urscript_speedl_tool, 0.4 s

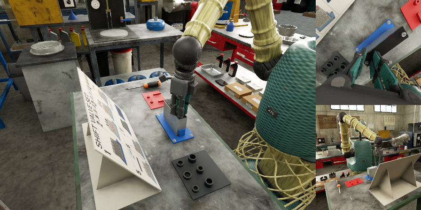R 84 430 559, -3 100 2, 56 0 83, 20. Camera 554, 0 59 81, 100 -1 0

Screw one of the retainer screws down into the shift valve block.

speedl(in_tool([-0.011, -0.028, -0.001, 0.07, 0.00, -2.17]), a=5)
rq_move(210)
